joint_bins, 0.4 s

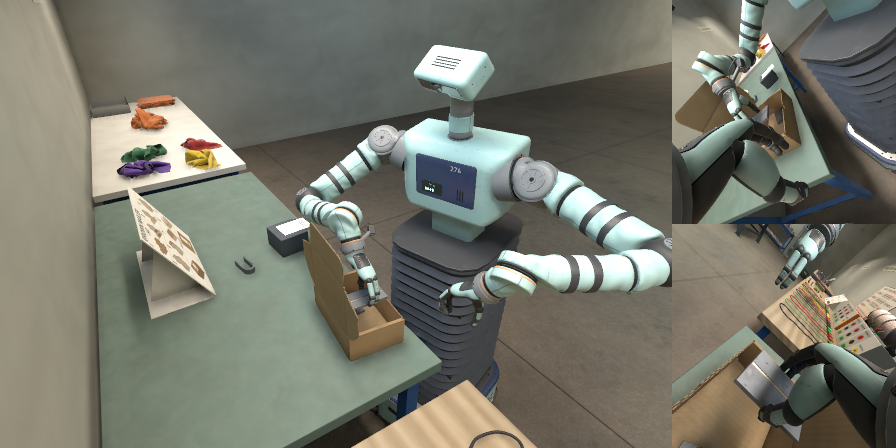R joints 56 36 -48 113 84 -84 30, 432 -5 912, 0 0 -100, 38 92 0, 50, tips 13 9 105, 18 71 106, 3 72 105. L joints 41 79 -34 120 131 -77 -27, 382 229 947, 0 0 -100, 1 100 0, 49, tips 13 -9 104, 17 -70 105, 3 -70 105. Torso joints 243. Base. Camera 1033 507 1576, -61 -62 -50, -70 72 -4

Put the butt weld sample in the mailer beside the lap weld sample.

113 122 124 116 111 143 109 111 128 128 128 128 128 128 128 128 128 128 128 128 128 128 128 128 154 128 128 128 128 128 128 128 128 128 128 128 128 128
